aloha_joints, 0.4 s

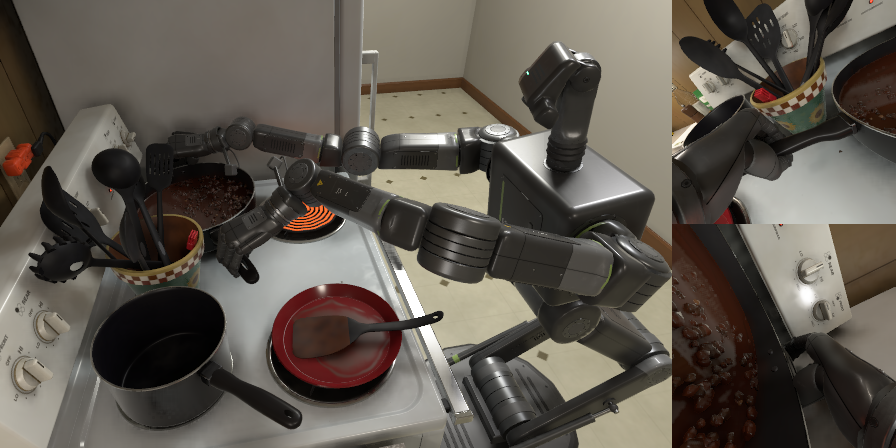R joints 92 16 -7 19 16 -29 -34, 860 -426 70, 55 -37 -75, 84 22 50, 35, tips 15 34 120, 25 85 126, 7 84 125, -10 43 56, -22 42 51. L joints 120 2 -111 66 65 -68 96, 700 -22 74, 30 -7 -95, -90 -35 -26, 0, tips 14 -38 122, 18 -54 124, 5 -46 121, -13 -48 120, -28 -58 109. Torso joints 188. Camera 623 647 655, -15 -78 -61, -98 19 0
[2.102, 0.042, -1.932, 1.156, 1.128, -1.188, 1.675, 0.00, 0.014, -0.038, 0.122, 0.018, -0.054, 0.124, 0.005, -0.046, 0.121, -0.013, -0.048, 0.120, -0.028, -0.058, 0.109, 1.598, 0.288, -0.118, 0.331, 0.287, -0.504, -0.600, 0.37, 0.015, 0.034, 0.120, 0.025, 0.085, 0.126, 0.007, 0.084, 0.125, -0.010, 0.043, 0.056, -0.022, 0.042, 0.051, 0.188]

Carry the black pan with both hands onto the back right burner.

[2.098, 0.039, -1.933, 1.154, 1.123, -1.195, 1.688, 0.00, 0.015, -0.037, 0.123, 0.018, -0.054, 0.124, 0.005, -0.046, 0.121, -0.013, -0.048, 0.120, -0.028, -0.058, 0.109, 1.607, 0.283, -0.133, 0.312, 0.246, -0.519, -0.555, 0.26, 0.015, 0.033, 0.120, 0.025, 0.085, 0.126, 0.007, 0.084, 0.125, -0.010, 0.043, 0.056, -0.021, 0.042, 0.051, 0.189]
